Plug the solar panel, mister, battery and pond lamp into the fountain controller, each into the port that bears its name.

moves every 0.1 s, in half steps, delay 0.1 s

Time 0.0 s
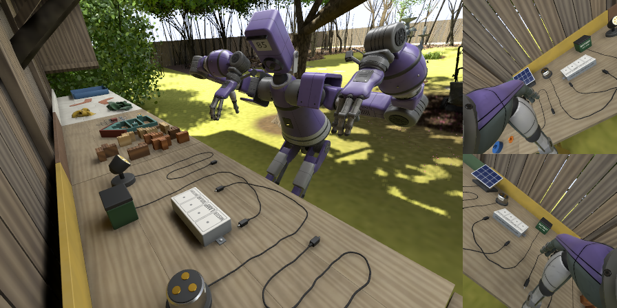C528 R490570482500600500424500434096t515488623i521606624m504606625r487607622e458528554 L573556392500600500576500566096t515512623i521394624m504394625r487393622e639561429

hold
B501501500
B502505499
B504510498
B506515497
B508520497
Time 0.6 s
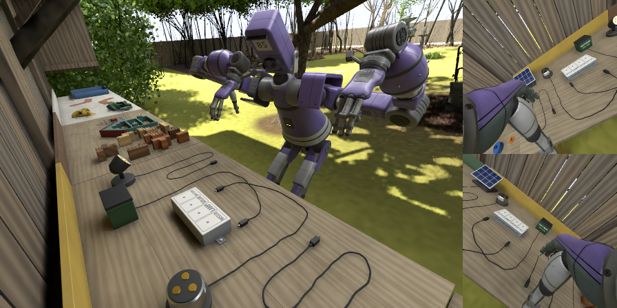C528 R491570480500600500424500435096t515488623i521606624m504606625r487607622e459528552 L573556390500600500576500565096t515512623i521394624m504394625r487393622e639561426

B510524496
B511528495
B512531494
B513533494
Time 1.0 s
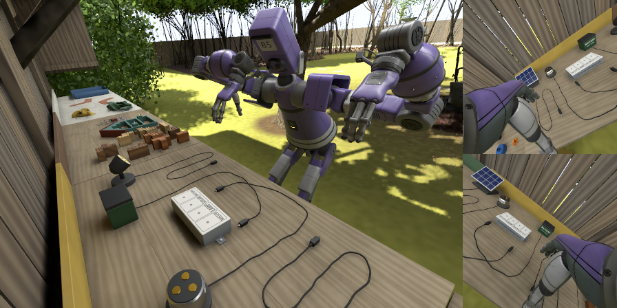C528 R493570470500600500423500436096t515488623i521606624m504606625r487607622e462528543 L575556379500600500577500564096t515512623i521394624m504394625r487393622e641561415

B514534494
B515536494
B515536493
B515536493
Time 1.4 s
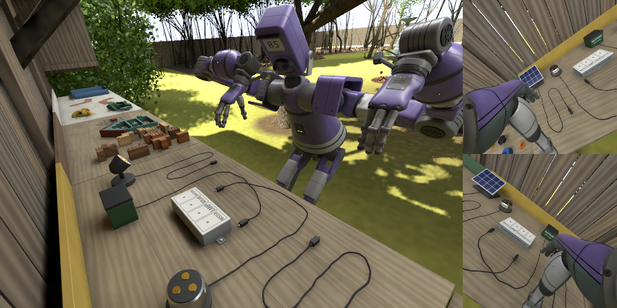C528 R497570456500600500422500437096t515488623i521606624m504606625r487607622e468528530 L577556364500600500578500563096t515512623i521394624m504394625r487393622e644561398

B514535494
B513532494
B512530494
B511527495
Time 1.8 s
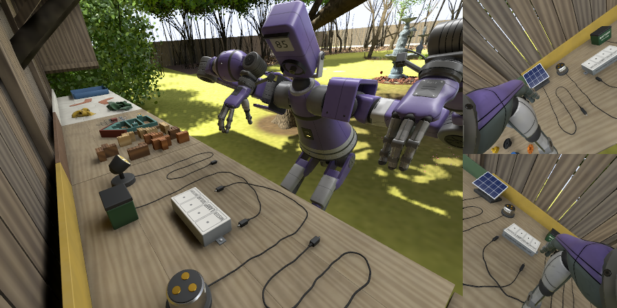C528 R501570442500600500421500439096t515488623i521606624m504606625r487607622e473528516 L579556348500600500579500561096t515512623i521394624m504394625r487393622e646561381

B509523496
B508519497
B506514497
B504509498
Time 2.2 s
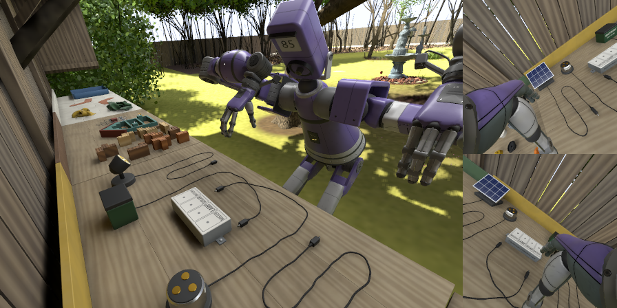C528 R504570432500600500420500440096t515488623i521606624m504606625r487607622e476528506 L580556337500600500580500560096t515512623i521394624m504394625r487393622e648561369

B502505499
hold
hold
hold
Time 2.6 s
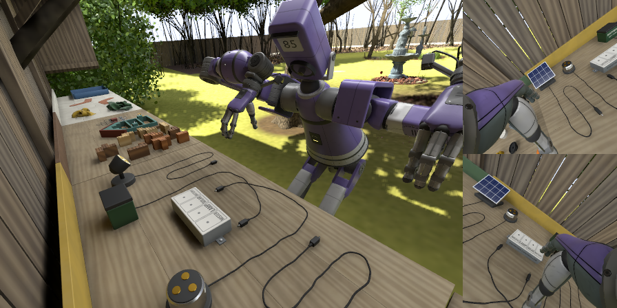C528 R504570430500600500420500440096t515488623i521606624m504606625r487607622e477528504 L580556334500600500580500560096t515512623i521394624m504394625r487393622e648561366

hold
hold
hold
hold
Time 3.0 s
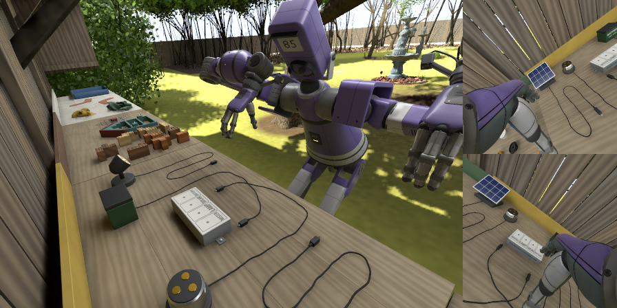C528 R504570430500600500420500440096t515488623i521606624m504606625r487607622e477528504 L580556334500600500580500560096t515512623i521394624m504394625r487393622e648561366

hold
hold
L496506502502506499500
L491514505504514500500
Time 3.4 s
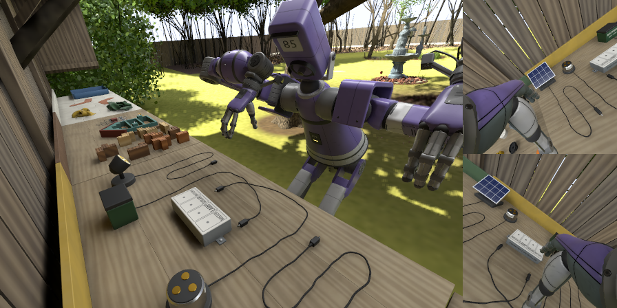C528 R504570430500600500420500440096t515488623i521606624m504606625r487607622e477528504 L580556334500600500580500560096t515512623i521394624m504394625r487393622e648561366

L485520506506522499500e490512494
L480526508506530499500e487518493
L472528515507536501500e481520490
L466528517508540503500e478520489
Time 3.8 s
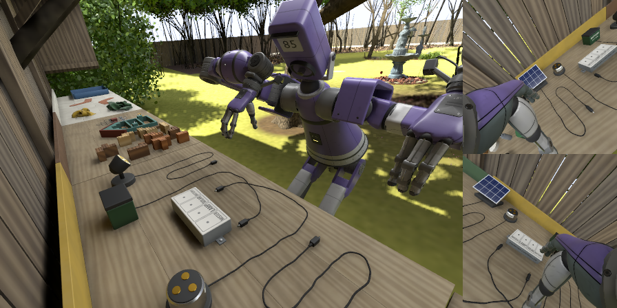C528 R504570430500600500420500440096t515488623i521606624m504606625r487607622e477528504 L577560336501600504589497546096t515512623i521394624m504394625r487393622e647563365

L464524517506542503500e476516488
L464520517505540504500e473512487
L464516518503534505500e479510490
L470512516503528505500e479506490
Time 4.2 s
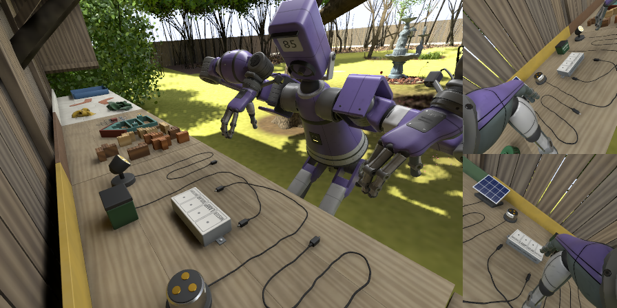C528 R504570430500600500420500440096t515488623i521606624m504606625r487607622e477528504 L569566340501600509599498514096t515512623i521394624m504394625r487393622e640567362

L480506510502520504500e486504494
L491502505501510502500e497502499
hold
hold
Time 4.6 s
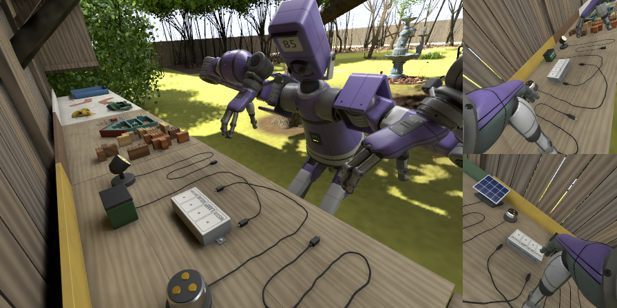C528 R504570430500600500420500440096t515488623i521606624m504606625r487607622e477528504 L565567342500600510600500501096t515512623i521394624m504394625r487393622e638567361

L500500500
hold
Rt500505501i500495501m500495500r500495500 L496504502500506496500t500495501i500505501m500505500r500505500
Rt500510501i500490501m500489500r500490500 L488512504502518486500t500490501i500510501m500511500r500511500
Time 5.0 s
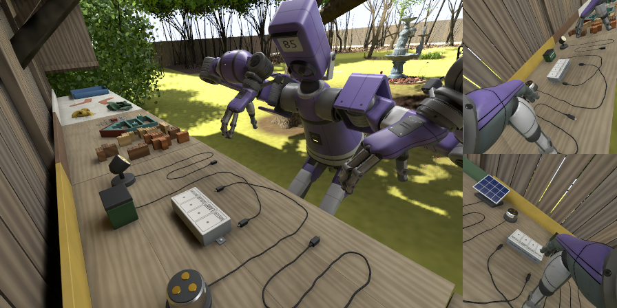C528 R504570430500600500420500440096t515488623i521606624m504606625r487607622e477528504 L565568343500600510600500501096t515512623i521394624m504394625r487393622e638567361

Rt500511501i500488501m500488500r500488500 L479524507505530475500t500489501i500512501m500512500r500512500e431504475
Rt500513500i500488500m500488500r500488500 L470532511507542465500t500487500i500512500m500512500r500512500e415494474
Rt500512500i500489500m500488500r500488500 L467534515508548460500t500488500i500511500m500512500r500512500e412482478
Rt500512500i500489500m500488500r500488500 L471530513508542464500t500488500i500511500m500512500r500512500e439462486
